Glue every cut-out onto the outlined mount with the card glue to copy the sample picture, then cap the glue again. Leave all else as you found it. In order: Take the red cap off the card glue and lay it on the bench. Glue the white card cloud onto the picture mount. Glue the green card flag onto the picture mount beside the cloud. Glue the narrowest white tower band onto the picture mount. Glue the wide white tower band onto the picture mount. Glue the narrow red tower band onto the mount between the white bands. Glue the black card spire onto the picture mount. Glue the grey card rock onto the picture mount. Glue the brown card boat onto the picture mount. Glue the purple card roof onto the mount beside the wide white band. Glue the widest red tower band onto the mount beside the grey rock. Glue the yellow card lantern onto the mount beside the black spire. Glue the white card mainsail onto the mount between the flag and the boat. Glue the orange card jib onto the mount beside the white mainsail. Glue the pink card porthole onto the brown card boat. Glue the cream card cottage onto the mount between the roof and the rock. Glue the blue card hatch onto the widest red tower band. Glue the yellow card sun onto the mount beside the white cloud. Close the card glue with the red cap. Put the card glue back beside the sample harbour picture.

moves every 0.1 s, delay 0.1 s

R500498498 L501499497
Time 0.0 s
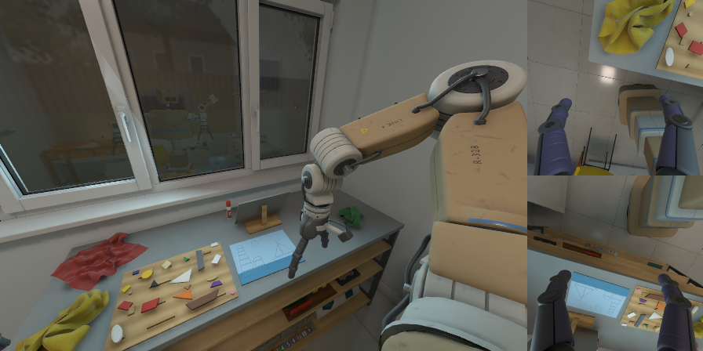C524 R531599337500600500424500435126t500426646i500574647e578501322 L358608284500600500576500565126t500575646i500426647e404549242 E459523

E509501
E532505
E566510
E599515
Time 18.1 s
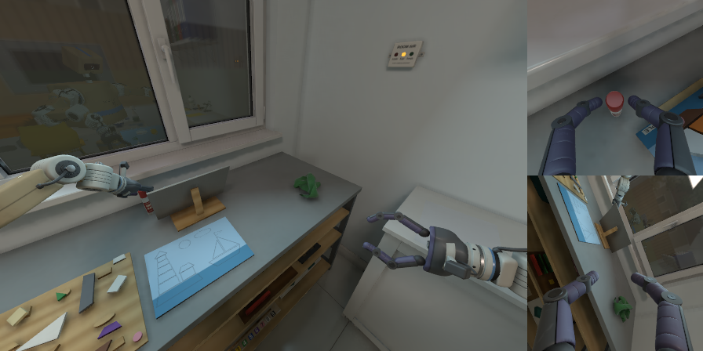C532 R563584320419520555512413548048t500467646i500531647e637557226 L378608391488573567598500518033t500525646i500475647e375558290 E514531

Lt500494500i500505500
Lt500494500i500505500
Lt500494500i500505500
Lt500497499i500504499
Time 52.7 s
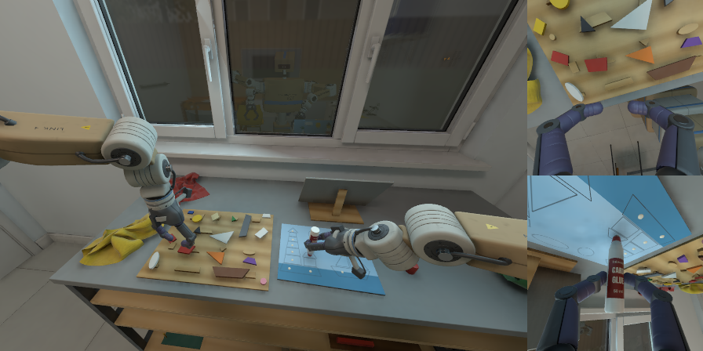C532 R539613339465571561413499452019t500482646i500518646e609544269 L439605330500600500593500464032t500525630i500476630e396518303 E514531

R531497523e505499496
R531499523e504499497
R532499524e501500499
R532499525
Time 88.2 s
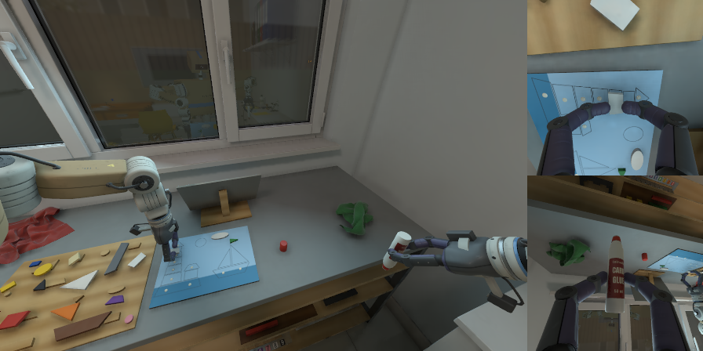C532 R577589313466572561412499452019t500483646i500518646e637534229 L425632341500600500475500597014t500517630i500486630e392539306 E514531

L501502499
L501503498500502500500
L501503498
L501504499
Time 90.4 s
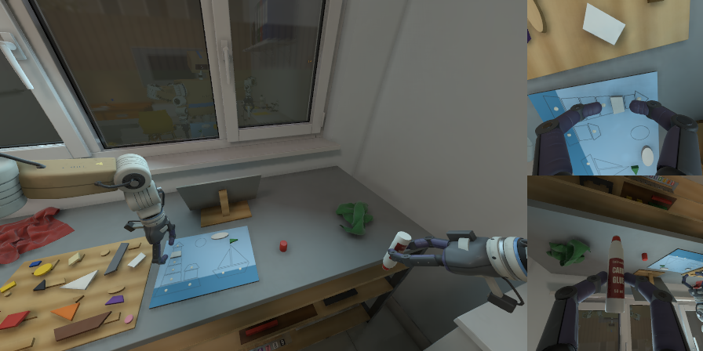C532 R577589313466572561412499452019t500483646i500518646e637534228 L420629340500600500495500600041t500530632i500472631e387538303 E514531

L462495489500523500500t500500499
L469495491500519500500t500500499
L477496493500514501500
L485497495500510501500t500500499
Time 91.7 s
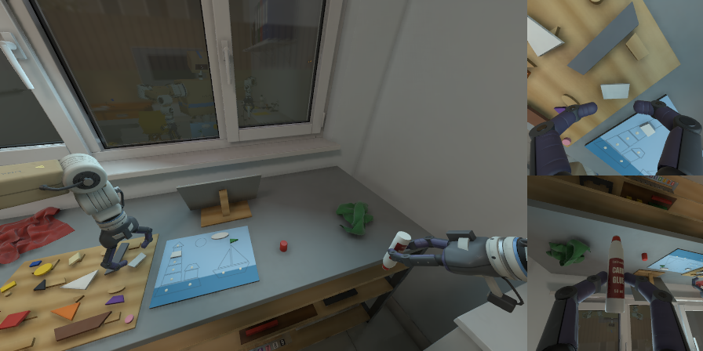C532 R577589313466572561412499452019t500483646i500518646e637534229 L399626334500600500538500592047t500533630i500468631e375538291 E514531

L498515499
L499512498
L500508499
L501504499
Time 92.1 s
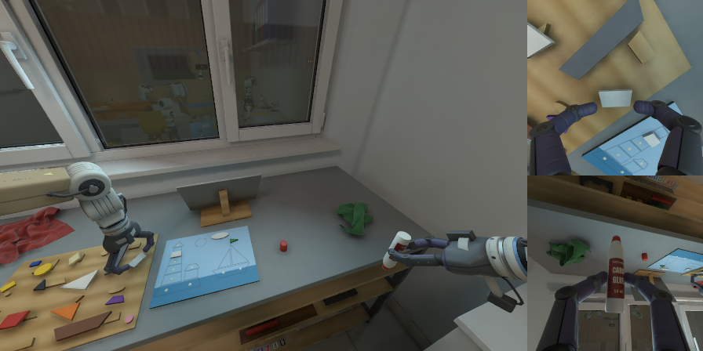C532 R577589313466572561412499452019t500483646i500518646e637534229 L399632335500600500538500592047t500533630i500468631e375541292 E514531

L501502499
hold
hold
L500498499t500496500i500505500
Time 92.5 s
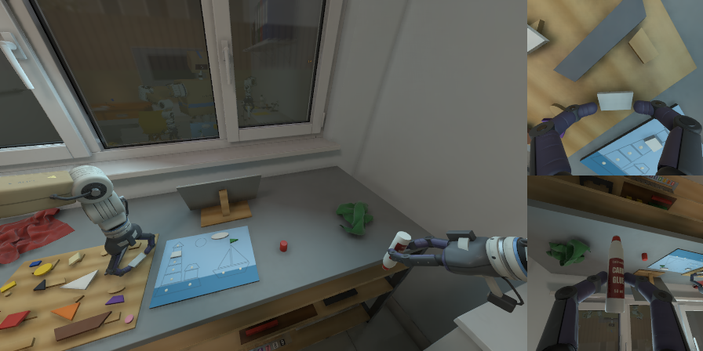C532 R577589313466572561412499452019t500483646i500518646e637534229 L399634335500600500538500592047t500533630i500468631e375541292 E514531

hold
Li500505500
Lt500494500i500505500
Li500505500
Lt500499499i500502499
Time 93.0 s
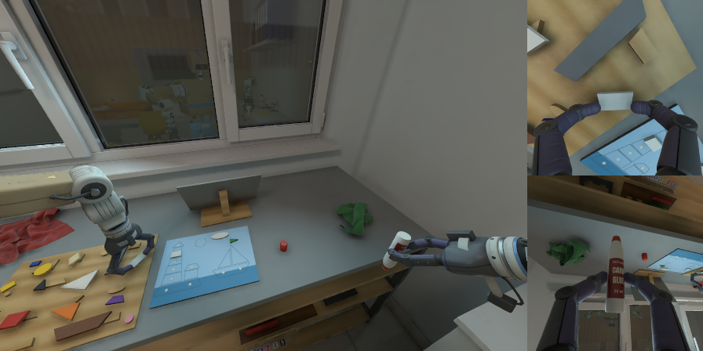C532 R577589313466572561412499452019t500483646i500518646e637534229 L399634335500600500538500592039t500528630i500473631e375541292 E514531

Lt500498498i500506497
Lt500497498
Lt500496499i500507498
hold
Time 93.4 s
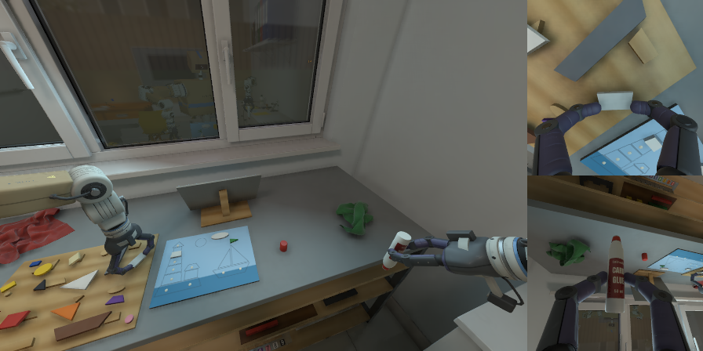C532 R577589313466572561412499452019t500483646i500518646e637534229 L399634335500600500538500593038t500528630i500474630e375541292 E514531

Li500506498
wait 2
L500489499500497500500
L503479499500492500500
L518478500500480500500e508489507
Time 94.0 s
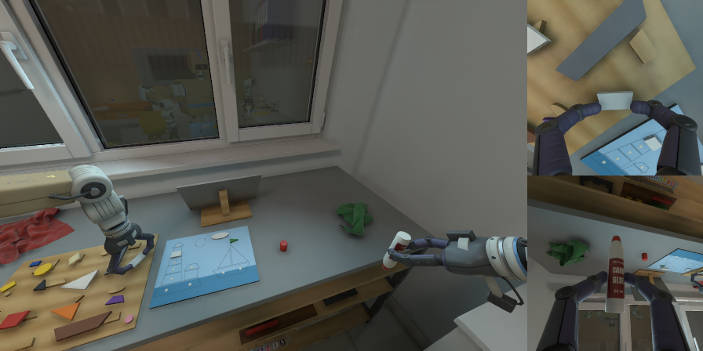C532 R577589313466572561412499452019t500483646i500518646e637534229 L399632335500600500536500593038t500528630i500474631e375541292 E514531

L535483502500468500500
L545490503499462501500
L549495503499460500500
L549498503500460500500e532493526
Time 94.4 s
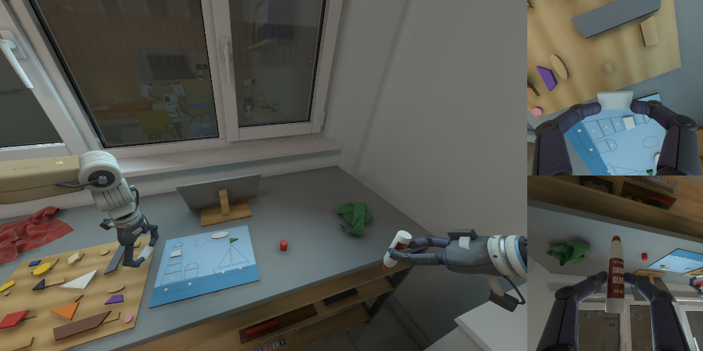C532 R577589313466572561412499452019t500483646i500518646e637533229 L411625336499600500496500600038t500528630i500474631e380536297 E514531

L550498503500460500500e533492525
L550498503500460500500e535497524
L550499503500460499500e539498522
L549499504500460499500e539495519
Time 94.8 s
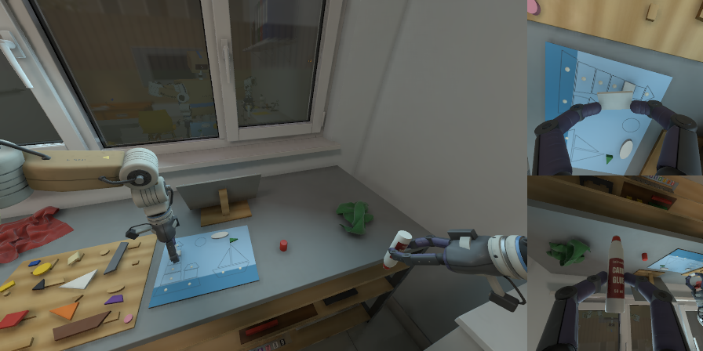C532 R577588313466572561412499452019t500483646i500518646e637533228 L432625337499600500442499582038t500528630i500474631e394534307 E514531

L548499504501459500500e542500518
L548501503501460500500e542502515
L546504502500462499500e543502512
L537505502500469499500e537504508
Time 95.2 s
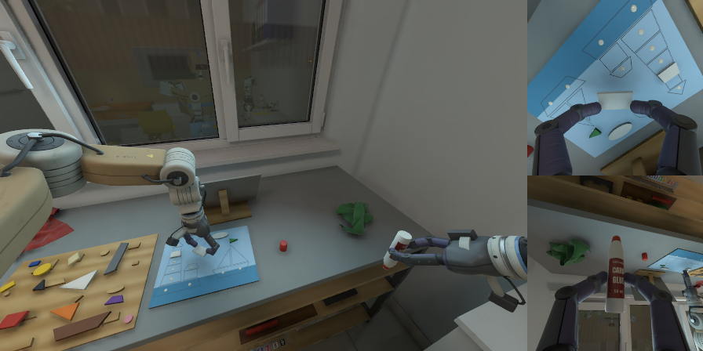C532 R577588313466572561412499452019t500483646i500518646e637533228 L453625339499600500407499536038t500528630i500474631e411533314 E514531

L526502502501478499500e525505505
L512502500500488500500
hold
hold
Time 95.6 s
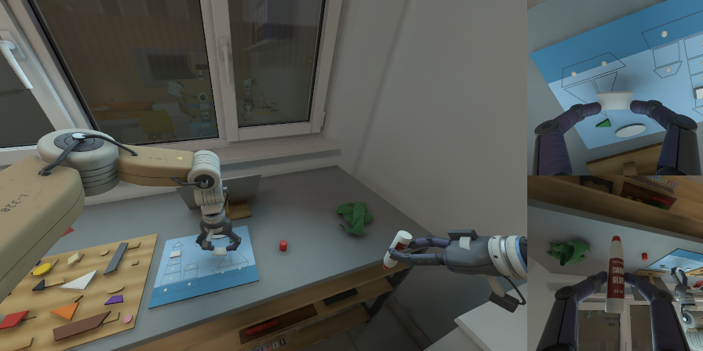C532 R577589313466572561412499452019t500483646i500518646e636533228 L465627340499600499400499503038t500528630i500474631e422535317 E514531

L498498499501501499500
L499498499
hold
B500500501
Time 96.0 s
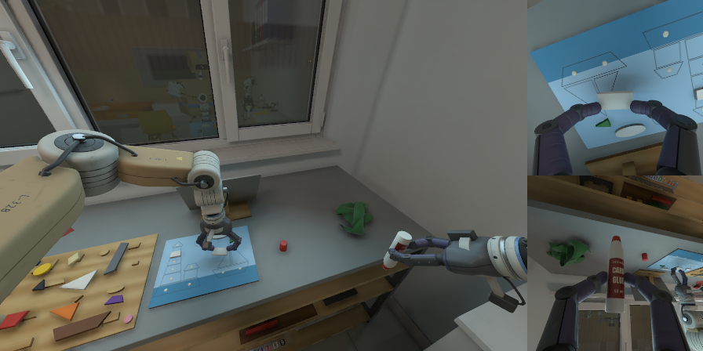C532 R577589313466572561412499452019t500483646i500518646e636534228 L465627340499600500400499503038t500528630i500474631e422535317 E514531

B501502510
B502505527
B504507544
B505509556
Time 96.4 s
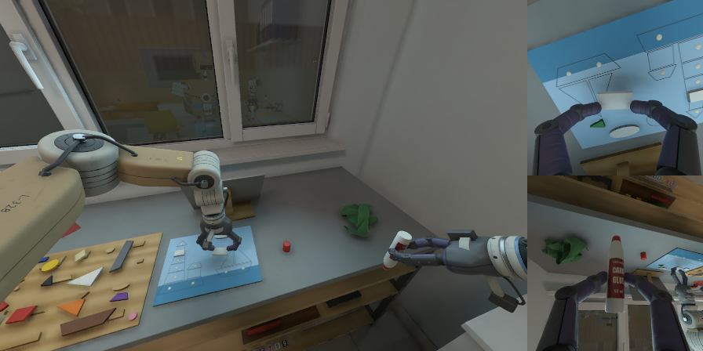C532 R577589313466572561412499452019t500483646i500518646e636534229 L464627340499600500400499503038t500528630i500474631e421535317 E514531

B505510561
B504510559
B504509550
B503506534
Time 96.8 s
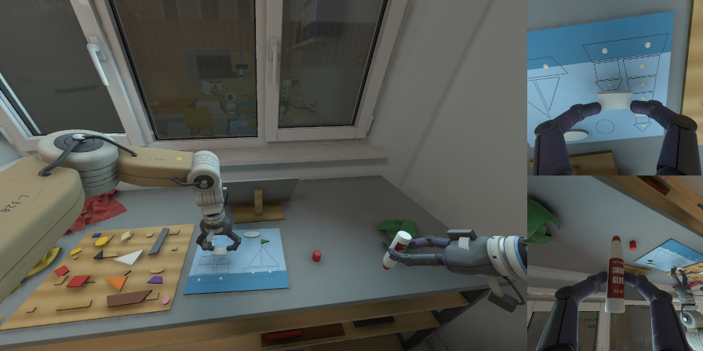C532 R577589313466572561412499452019t500483646i500518646e637533228 L465627340500600500400500503038t500528630i500474631e422535316 E514531

B502503515
hold
Lt500495498
hold
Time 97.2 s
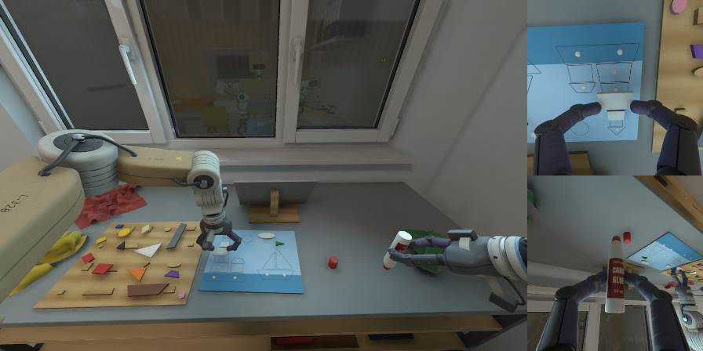C532 R577589313466572561412499452019t500483646i500518646e637533228 L465627340500600500400500503038t500528630i500474631e422535317 E514531

hold
hold
L499503499
L498507498
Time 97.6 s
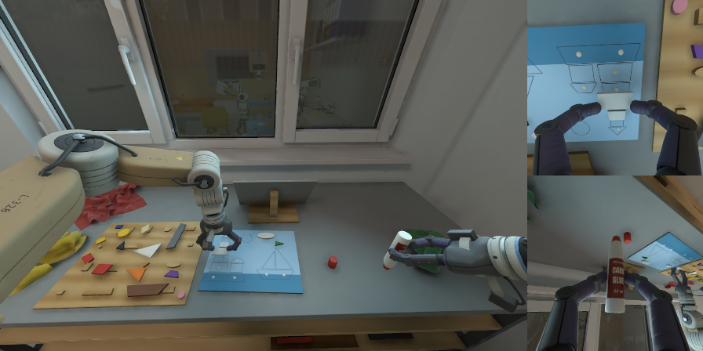C532 R577589313466572561412499452019t500483646i500518646e636534228 L465627340499600500400499503038t500528630i500474631e422535317 E514531

L498508498
L498506498
L499503499
L499501499
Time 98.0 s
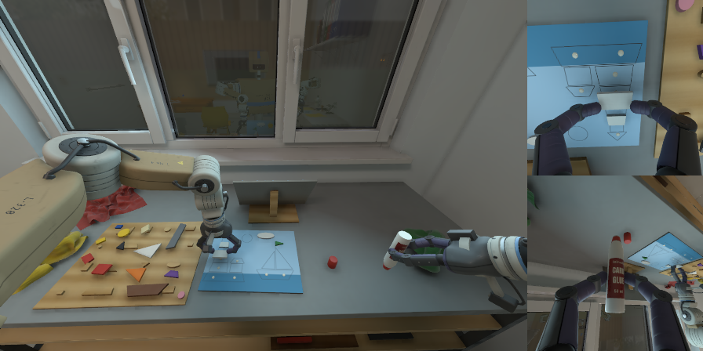C532 R577589313466572561412499452019t500483646i500518646e636534228 L464631339499600500400499503038t500528630i500474631e422537317 E514531

hold
hold
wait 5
L498499499
hold
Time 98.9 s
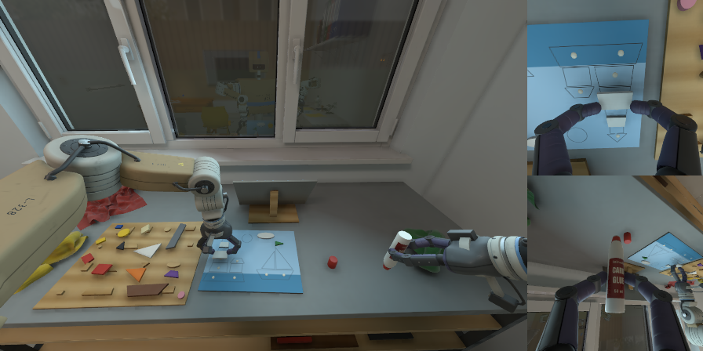C532 R577589313466572561412499452019t500483646i500518646e636534228 L464631339499600500400499503038t500528630i500474631e422538317 E514531

hold
hold
L499501499502500500500
L500502498504500500500
L500503498504500499500
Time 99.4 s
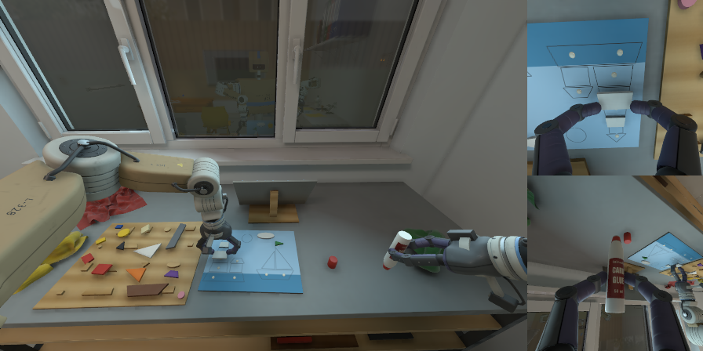C532 R577589313466572561412499452019t500483646i500518646e636534228 L464632339499600502400499503038t500528630i500474631e421538317 E514531

L500503498504500499500
L499504499
L499505499
L499504499
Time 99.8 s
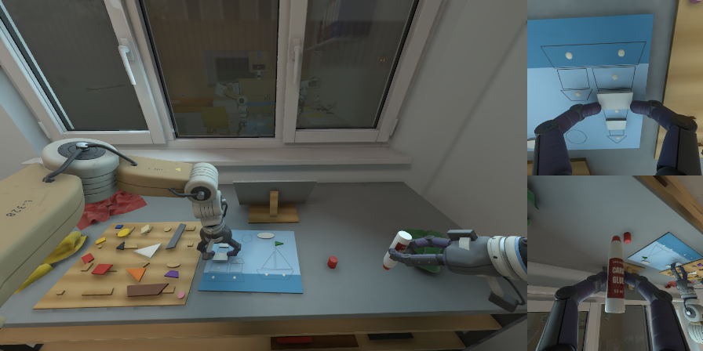C532 R577589313466572561412499452019t500483646i500518646e636534228 L464634339500600506400500503038t500528630i500474631e420539317 E514531

L499502499t500496498i500504499
Lt500499500i500501500
L499500499t500501500i500499500
Lt500504500i500497500
